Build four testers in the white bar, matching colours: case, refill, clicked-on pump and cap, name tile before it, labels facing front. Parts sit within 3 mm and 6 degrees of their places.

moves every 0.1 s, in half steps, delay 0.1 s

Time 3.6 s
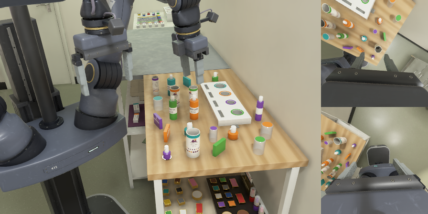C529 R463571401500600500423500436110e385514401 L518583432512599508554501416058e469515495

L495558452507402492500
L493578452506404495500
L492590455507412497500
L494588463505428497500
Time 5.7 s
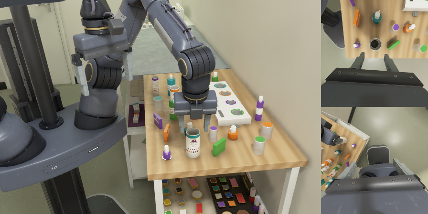C529 R463571400500600500423500436110e385514401 L517616417500597524600500499058e484524465

L499498507
L500500513
L498504529
L498512543
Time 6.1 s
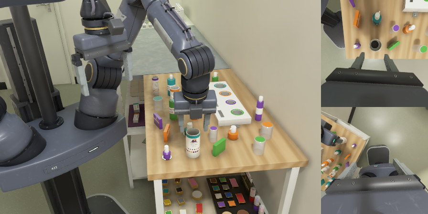C529 R463571400500600500423500436110e385514401 L517616419500597524600500499058e484523467

L499526545
L498540534
L499548518
L499552507
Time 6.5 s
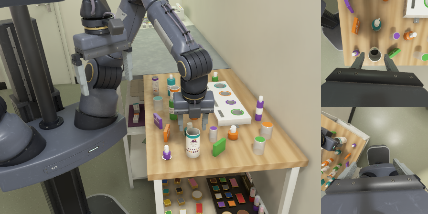C529 R463570401500600500423500436110e385514401 L517622426500597524600500499058e484523470

L499550503
L498542501500500500480e519516484
L496528502e515514491
L496514500
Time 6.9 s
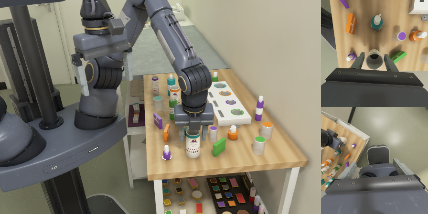C529 R463571400500600500423500436110e385514401 L517632427500597524600500499058e487526466

L497504499
hold
L498500501
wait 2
L498488501
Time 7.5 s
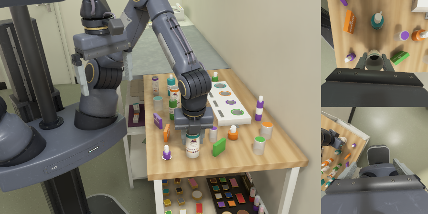C529 R463571400500600500423500436110e385514401 L517634427500597524600500499043e488526466

L499470503500502500500
L503442516500506500500
L511422534500514500500
L526432572500528500500
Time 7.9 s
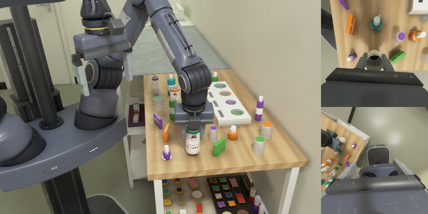C529 R463571400500600500423500436110e385514401 L517628428501597524600500497043e486524469

L541460607502540499500
L551484629502548499500
L551494630500550500500
L552498632500552500500
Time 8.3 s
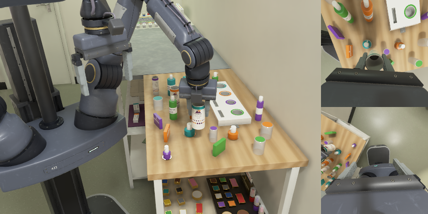C529 R463570401500600500423500436110e385514401 L525619448507597523596500471043e479519485

L551498635500552500500
L551496630502552499500
L551496630502552499500
L551496630502552499500
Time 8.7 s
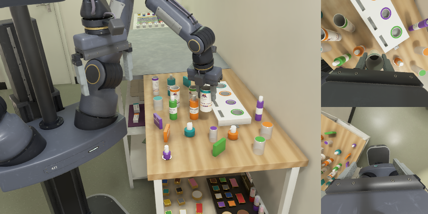C529 R463570401500600500423500436110e385514401 L536619476515597519579500438043e472516497

L549498629500552500500
L548498628500552500500
L547498626501552497500
L548496628501552497500
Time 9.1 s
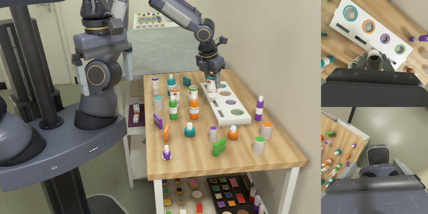C529 R463570401500600500423500436110e385514401 L547619503520597512551500414043e471517500

L549496629502552499500
L547496621502550499500
L542500610502548499500
L528510580502534499500
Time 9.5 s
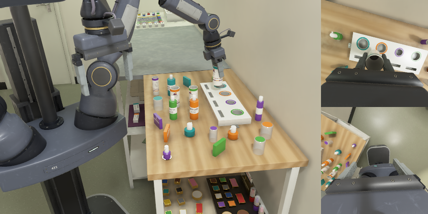C529 R463570401500600500423500436110e385514401 L558619530524597504517500401043e481522503

L513520542500520500500
L503524516
L500524504
L497516499
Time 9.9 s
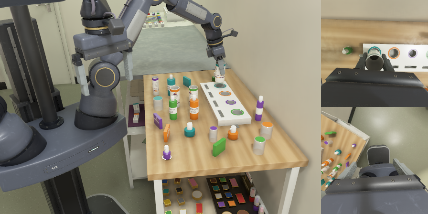C529 R463571401500600500423500436110e384514401 L562623542524597500500500400043e489528508

hold
hold
hold
hold
L500502496499502498500e500502509
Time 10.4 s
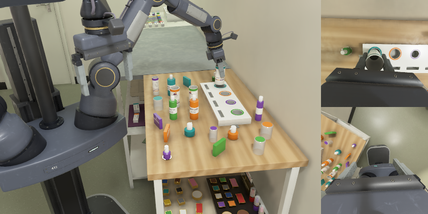C529 R463570401500600500423500436110e385514401 L562625542524597500500500400042e489529508

L504508494
L501512497
L499512498
L497512499
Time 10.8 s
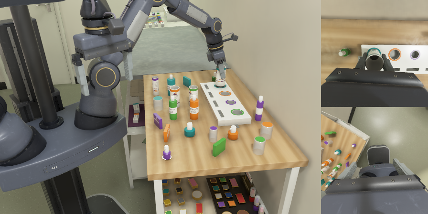C529 R463571401500600500423500436110e385514401 L563627541525597499499500400042e489530509

L497514499
L497516499
L497516499
L497512499
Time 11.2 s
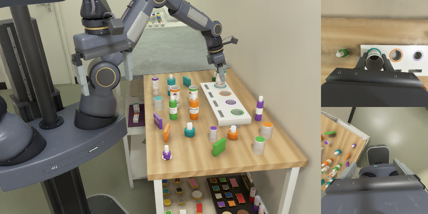C529 R463571401500600500423500436110e385514401 L563630541525597500499500400043e490530510

L497508499
L497504499
hold
hold
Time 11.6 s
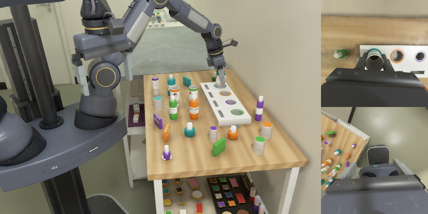C529 R463570401500600500423500436110e385514401 L563632541525597500499500400043e491531510

L497500499500500500513
hold
hold
hold
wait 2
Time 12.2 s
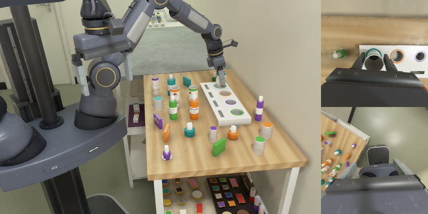C529 R463571401500600500423500436110e385514401 L563632541524597500499500400056e492531510

L496490502
L496480502
L498460501
L498434501
L498426501
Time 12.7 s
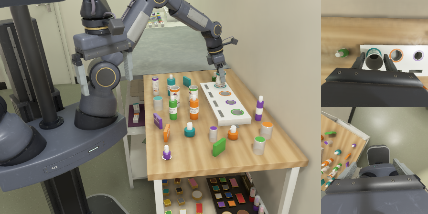C529 R463571401500600500423500436110e385514401 L563629541525597500499500400056e490530509

L496440500
L485464491498492501500
L471484480500476500500
L445494462500456500500
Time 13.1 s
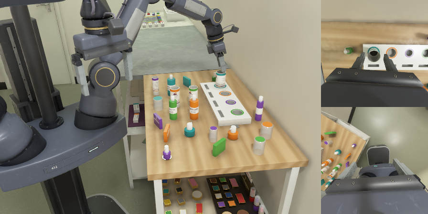C529 R463571401500600500423500436110e385514401 L562617540525597500501500400056e485526507

L419498445500438500500
L405498434500428500500
L402498431500424500500
L406498435498426501500
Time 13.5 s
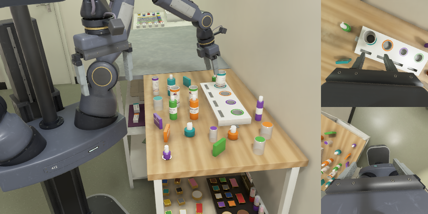C529 R463570400500600500423500436110e385514401 L545616528522597512547500411056e467516502

L405498434498426501500
L403498433498424501500
L398498428500420500500
L392498424498416501500
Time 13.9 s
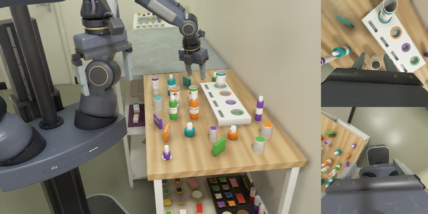C529 R463571401500600500423500436110e385514401 L528616515515597519581499442056e456513504

L405498434498426501500
L425498447499442503500
L454500466499464503500
L477500484498482501500
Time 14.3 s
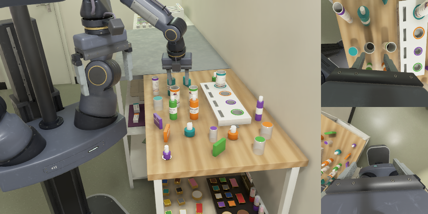C529 R463570401500600500423500436110e385514401 L509616502503597524599499489056e447512506

hold
hold
hold
hold
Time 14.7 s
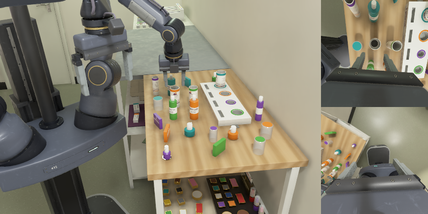C529 R463571401500600500423500436110e385514401 L507616500501597524600500497056e446512506

hold
L498498505
L498500514
L498504529
L500510542
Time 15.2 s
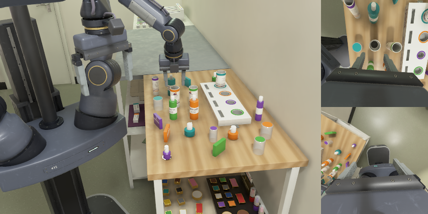C529 R463571401500600500423500436110e385514401 L507616502501597523600500497056e446512506

L498526543
L498540534
L498550519
L499552507
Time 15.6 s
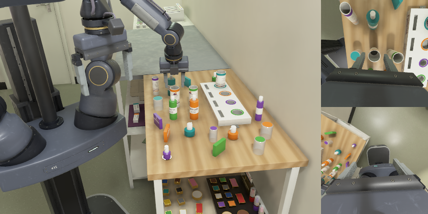C529 R463570401500600500423500436110e385514401 L507623509501597523600500497056e449512504

L498548501502500499500
L497542499502500499480
L497528499
L498514501
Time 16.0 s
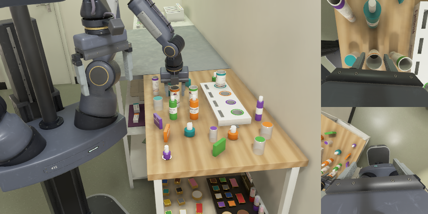C529 R463571401500600500423500436110e385514401 L507633510501597524600500497056e459514503

hold
hold
hold
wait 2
L497488499
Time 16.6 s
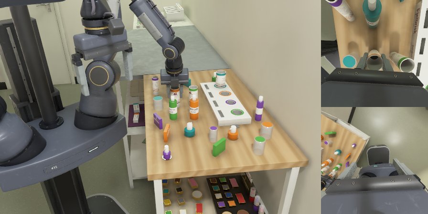C529 R463571401500600500423500436110e385514401 L507634510501597524600500497039e461514503

L497472499
L497438499
L498408501500502500500
L512392503500512500500
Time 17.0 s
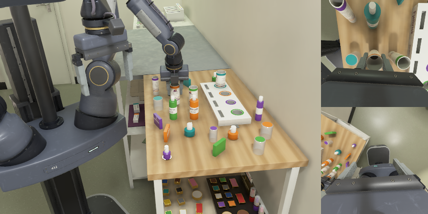C529 R463571401500600500423500436110e385514401 L507628510501597524600500497039e455513504

L532400507500526500500
L568430515500552500500
L600464522500576500500
L621486523500592500500
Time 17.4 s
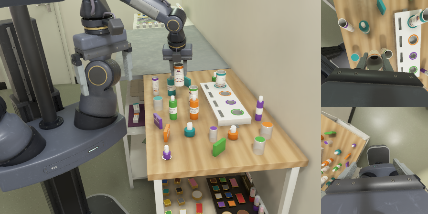C529 R463570401500600500423500436110e385514401 L514609511506597523597499477039e444512506

L623496523502594499500
L618500522501592497500
L613502520501588497500
L609516520501586497500
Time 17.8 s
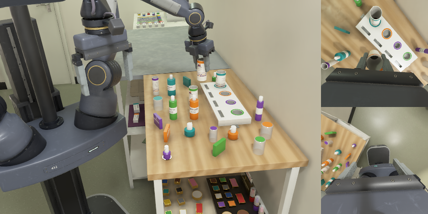C529 R463571401500600500423500436110e385514401 L540607516519597514563500422039e460514503

L603540518501582497500
L582562515501566497500
L548576509501540497500
L518564505499518498500
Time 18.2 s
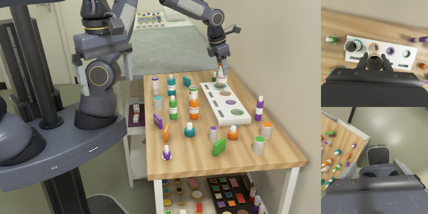C529 R463571401500600500423500436110e385514401 L562615520524597502511499401039e480521500

L503542501
L498520501
hold
hold
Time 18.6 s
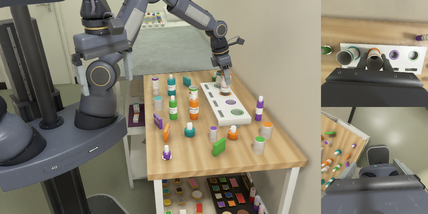C529 R463570401500600500423500436110e384514401 L564625520525597500503499400039e487525500

hold
hold
L496502500500498500500
L496506500501496502500
L497510499
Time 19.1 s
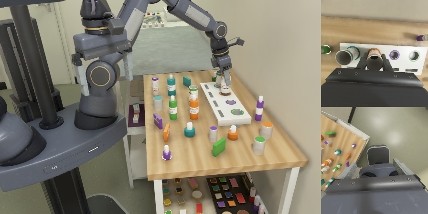C529 R463570401500600500423500436110e385514401 L564626520525597500504499400039e487525500

L497510499
L498512501
L496514502
L497516499
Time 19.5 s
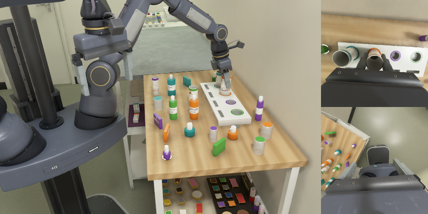C529 R463571401500600500423500436110e385514401 L564629520524597501505500400039e489526500

L497516499
L497514499
L497508499
L496504500
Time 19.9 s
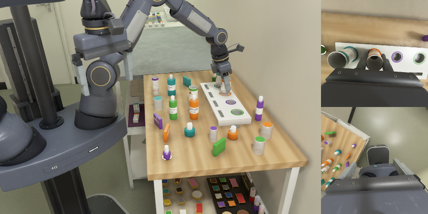C529 R463571401500600500423500436110e385514401 L564632520524597501505500400039e490527500

hold
hold
L497500499500500500513
hold
hold
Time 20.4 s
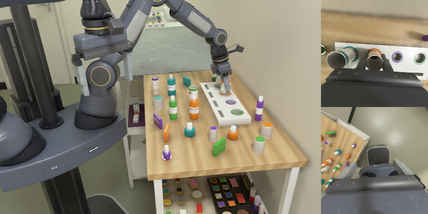C529 R463571401500600500423500436110e385514401 L564632520524597501505500400039e491527500

hold
L498496501
hold
L498490501
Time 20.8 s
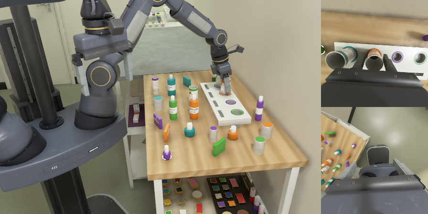C529 R463571401500600500423500436110e385514401 L564633520524597501505500400052e491528500

L496480502
L496456502
L498422501
L490408502500506500493
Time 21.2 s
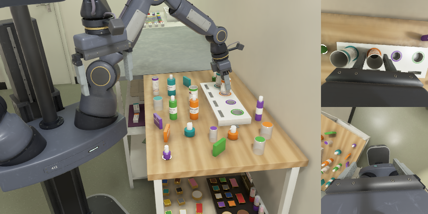C529 R463571401500600500423500436110e385514401 L564628520524597501505500400052e489526500

L475418507501514502500
L445444519500534504500
L408472534502558508500
L378492545502576510500
